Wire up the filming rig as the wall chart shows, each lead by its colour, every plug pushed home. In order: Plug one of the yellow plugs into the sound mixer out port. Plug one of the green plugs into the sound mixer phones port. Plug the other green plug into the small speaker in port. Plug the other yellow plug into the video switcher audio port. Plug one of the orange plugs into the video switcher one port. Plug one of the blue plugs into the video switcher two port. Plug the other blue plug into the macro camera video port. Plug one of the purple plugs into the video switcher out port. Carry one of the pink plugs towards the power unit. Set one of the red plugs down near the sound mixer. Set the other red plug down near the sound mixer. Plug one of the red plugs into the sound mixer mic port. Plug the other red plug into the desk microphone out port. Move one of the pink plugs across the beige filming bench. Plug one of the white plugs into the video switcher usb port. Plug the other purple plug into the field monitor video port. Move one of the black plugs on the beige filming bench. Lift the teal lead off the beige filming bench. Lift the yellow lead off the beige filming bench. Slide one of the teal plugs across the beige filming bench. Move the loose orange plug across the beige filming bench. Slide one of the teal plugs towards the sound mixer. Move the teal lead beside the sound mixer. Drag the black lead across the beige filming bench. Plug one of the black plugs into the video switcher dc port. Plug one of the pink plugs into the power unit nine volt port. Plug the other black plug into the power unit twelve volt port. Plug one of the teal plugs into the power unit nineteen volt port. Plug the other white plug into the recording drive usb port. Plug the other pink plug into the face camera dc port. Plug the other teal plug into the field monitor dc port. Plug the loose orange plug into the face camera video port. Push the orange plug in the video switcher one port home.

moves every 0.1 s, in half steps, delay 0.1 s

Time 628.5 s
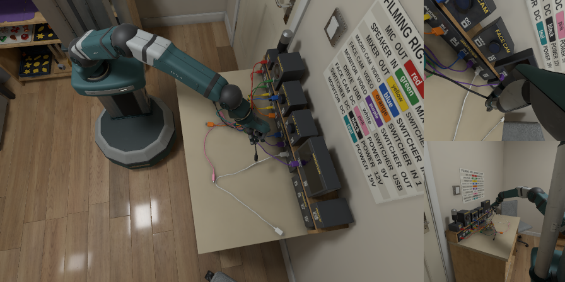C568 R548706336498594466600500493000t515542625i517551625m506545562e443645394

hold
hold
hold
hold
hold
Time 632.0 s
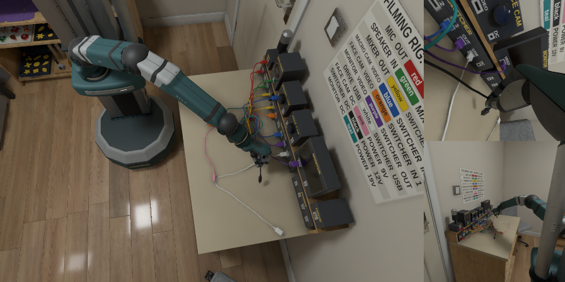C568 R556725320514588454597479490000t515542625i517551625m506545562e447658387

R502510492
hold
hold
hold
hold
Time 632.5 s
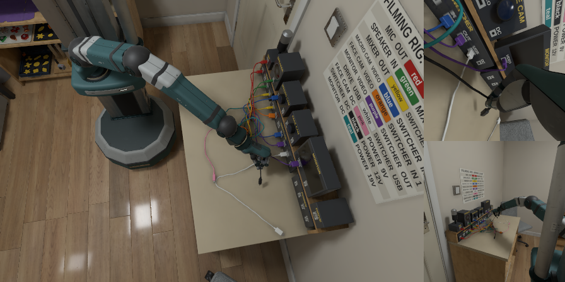C568 R556727318516587453597477490000t515542625i517551625m506545562e448660386

hold
hold
hold
hold
hold
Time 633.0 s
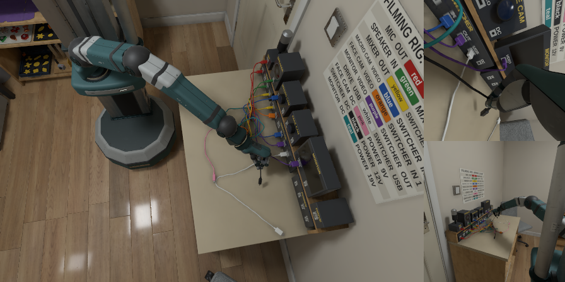C568 R556727318516587453597477491000t515542625i517551625m506545562e448659386

hold
hold
B501500500
B509500500
R501500498 B521500500
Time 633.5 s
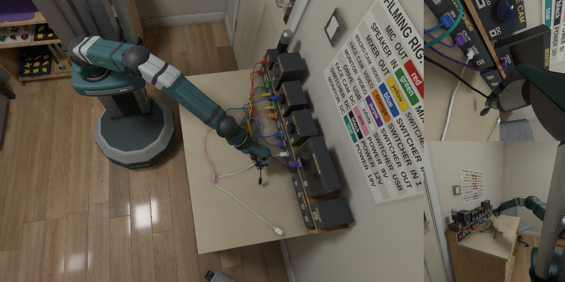C568 R556727318516587453597477491000t515542625i517551625m506545562e448659386

B529500500
B526500500
hold
hold
hold
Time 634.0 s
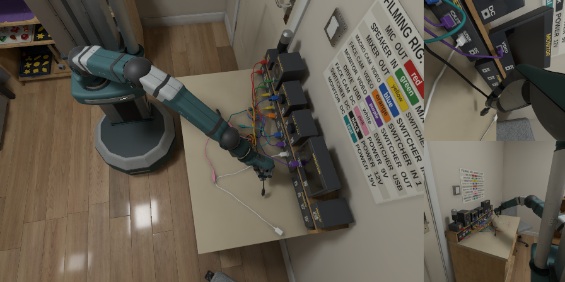C568 R558727308516587453597477490000t515542625i517551625m506545562e450660376

hold
hold
hold
hold
hold
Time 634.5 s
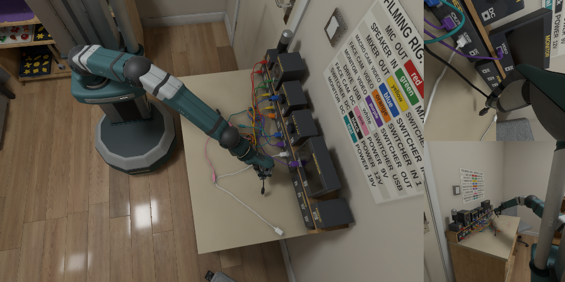C568 R558727308516587453597477491000t515542625i517551625m506545562e450660376

hold
hold
hold
R502502497499500497500
R504504493498500496500
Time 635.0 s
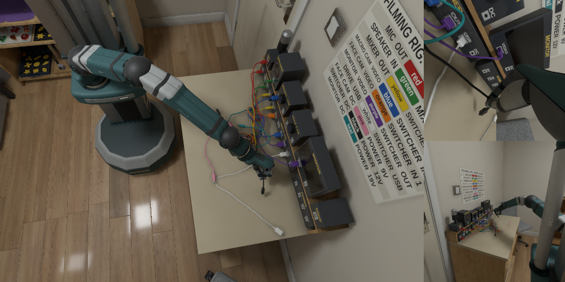C568 R558727308516587453597477491000t515542625i517551625m506545562e450660376

R503506490496500495500
R504506489496500495500
R506506490499502495500
R506506490499502495500
R503508490498500496500
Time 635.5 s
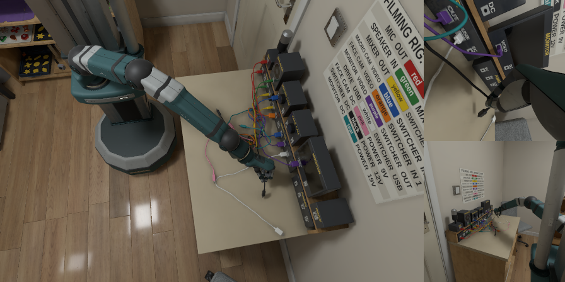C568 R560729306519585451596473490000t514542625i517550625m506545562e450662375

R503506490496500495500
R506506490496500495500
R506506490497500494500
R506506490
R503506490498500496500
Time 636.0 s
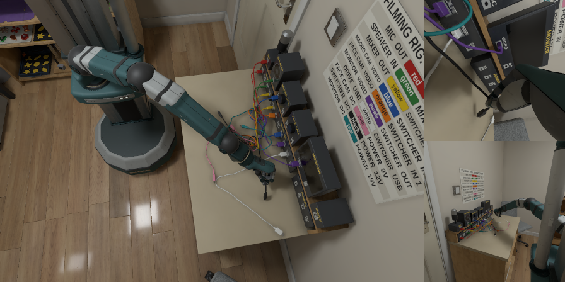C568 R561730303522583448594469491000t514542625i517550625m506545562e451665374

R502504492498500496500
hold
R500500500
hold
hold
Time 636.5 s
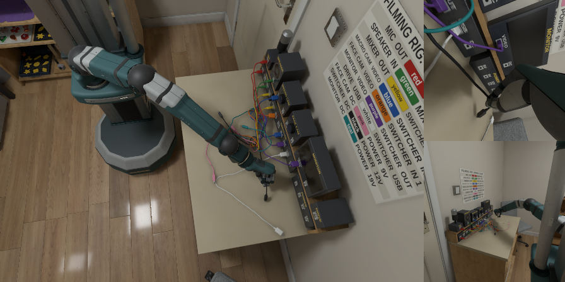C568 R562731302524582447594467491000t514542625i517550625m506545562e451666374

hold
hold
hold
hold
hold
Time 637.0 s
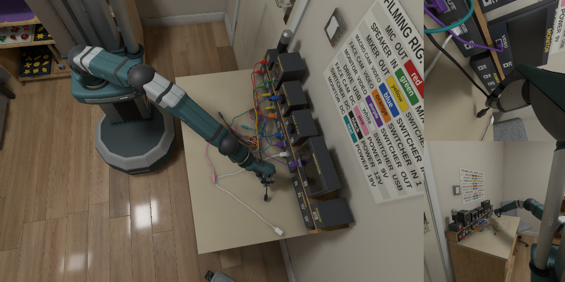C568 R562731302524582447594467491000t514542625i517550625m506545562e451666374

hold
hold
hold
hold
hold
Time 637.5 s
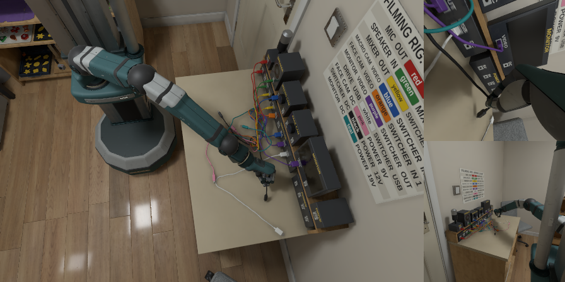C568 R562731302524582447594467491000t514542625i517550625m506545562e451666374

hold
hold
hold
hold
hold
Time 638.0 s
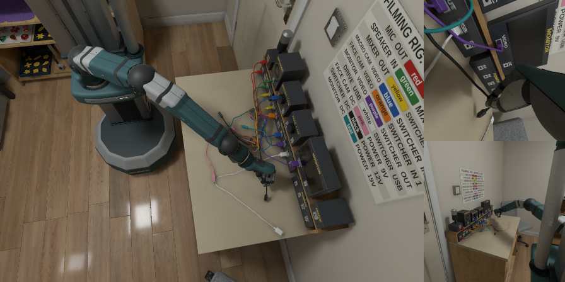C568 R562731302524582447594467491000t514542625i517550625m506545562e451666374

hold
hold
hold
hold
B502500500
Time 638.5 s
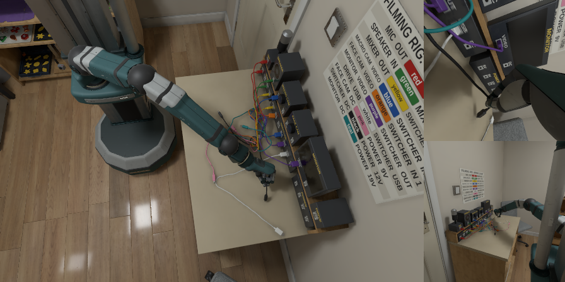C568 R562731302524582447594467491000t514542625i517550625m506545562e451666374

B509500500
B520500500
B526500500
B520500500
hold
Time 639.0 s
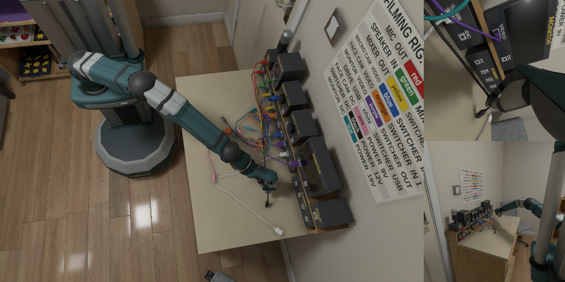C568 R563731295524582447594467491000t515542625i517550625m506545562e452666367

hold
hold
hold
hold
hold
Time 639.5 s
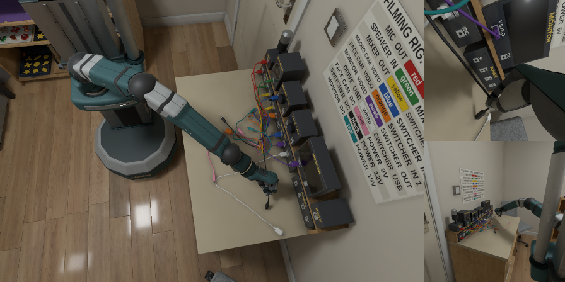C568 R564731294524582447594467491000t514542625i517550625m506545562e453666365

hold
hold
hold
hold
R500500500
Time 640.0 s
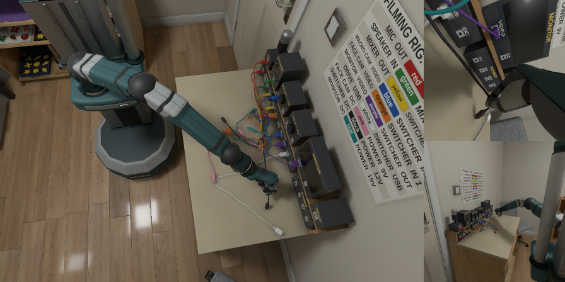C568 R564731294524582447594467491000t514542625i517550625m506545562e453666365

hold
hold
hold
hold
hold
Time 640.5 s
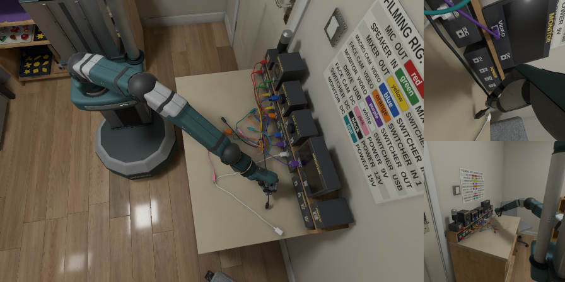C568 R564731294524582447594467491000t514542625i517550625m506545562e453666365

hold
B507500500
B516500500
B520500500
B514500500
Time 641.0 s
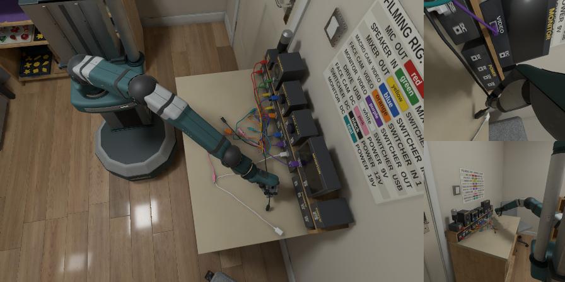C568 R564731290524581447594467491000t514542625i517550625m506545562e453666362

hold
hold
hold
hold
hold
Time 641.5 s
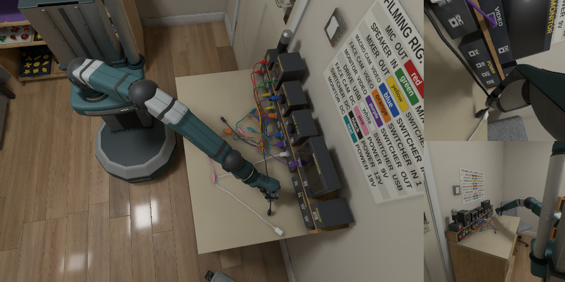C568 R565731288524582447594467491000t514542625i517550625m506545562e454666359

hold
hold
hold
B501500500
B508500500
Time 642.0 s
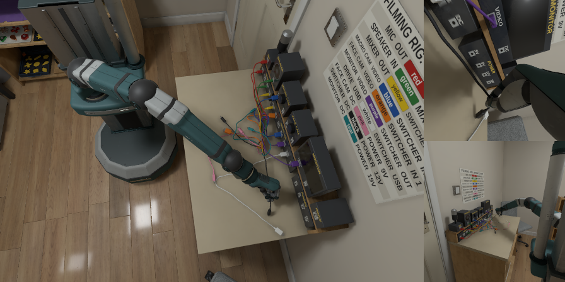C568 R565731288524582447594467491000t514542625i517550625m506545562e454666359

B517500500
B520500500
B512500500
hold
hold
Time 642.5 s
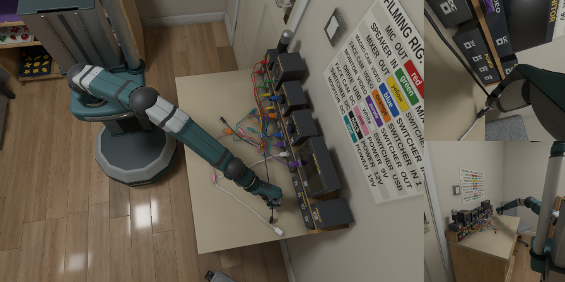C568 R566731281524582447594467491000t514542625i517550625m506545562e455666353

hold
hold
R500498500
hold
hold
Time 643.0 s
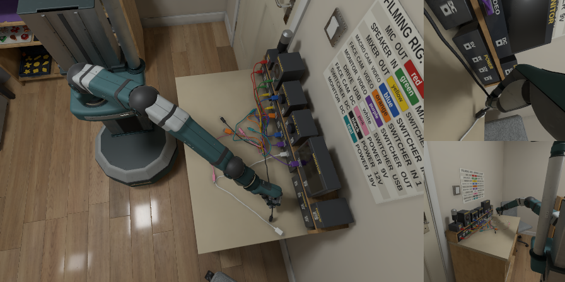C568 R566731282524582447594467491000t514542625i517550625m506545562e455666353

hold
hold
R482494503510506503500
R464486507521510508500
R453480509529514510500
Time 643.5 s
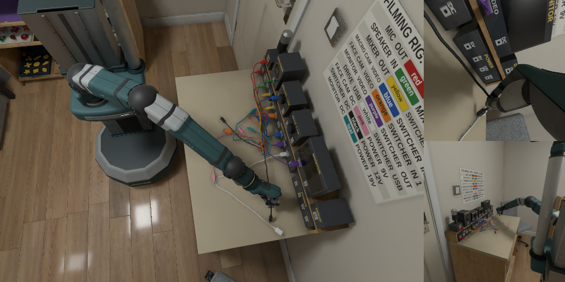C568 R563730282522584451594469488000t514542625i517550625m506545562e454665353

R450482510531516511500
R450488510529518510500
R448492509529518510500
R449498512529520510500
R451502513529520510500
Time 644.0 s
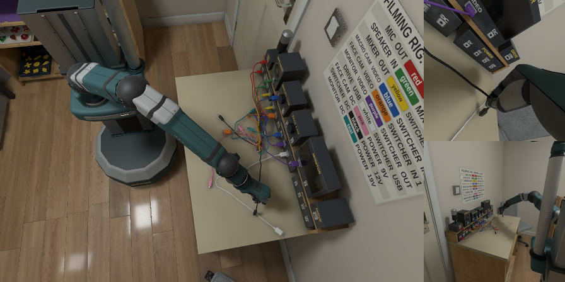C568 R550728286508596472593482467000t514542625i517550625m506545562e449654354

R451502513526520511500
R449506512524520510500
R456518511521516508500
R469530510515514506500
R484534507510508503500
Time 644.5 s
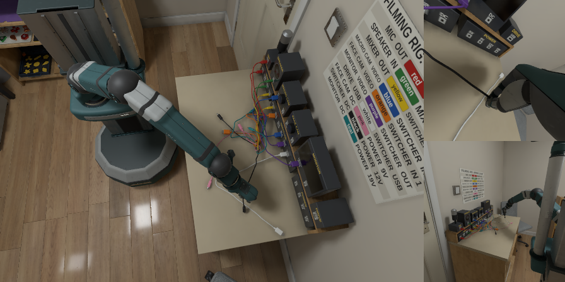C568 R538731290498600492587498450000t514542625i517550625m506545562e445648354

R491534507
R495532504
R498532503500502500500
R498532503
R497528505
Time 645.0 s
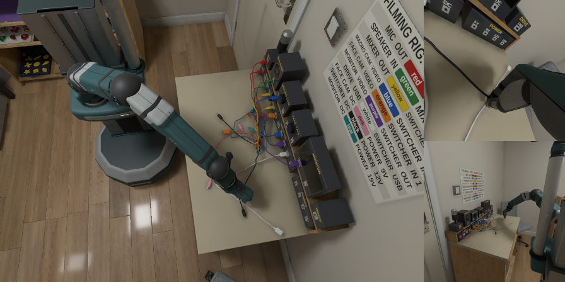C568 R536740292497600495585500448000t514542624i517550625m506545562e446650353

R498516503500500500500
hold
hold
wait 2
Rt503521491i504480491m500500501
Rt502508496i501495497m500499505
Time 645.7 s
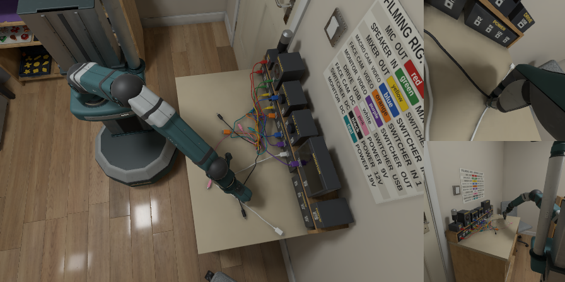C568 R536743292497600495585500448000t514542624i517550625m506545562e446651353

Rt501491500i499511501m500498508
Rt501486500i499513500m500500506
Rt501484500i498516500m500500503
Rt500491500i499509500m500500502
Rt500497500i499504500m500500502
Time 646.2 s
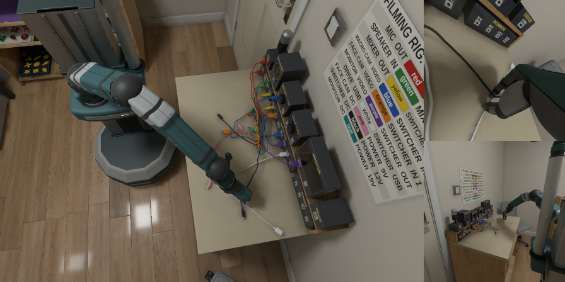C568 R536742292497600495585500448008t515531624i516562625m506544570e446651353

Rm500500502
Rm500500502
Rm500500502
Rm500500502
hold
hold
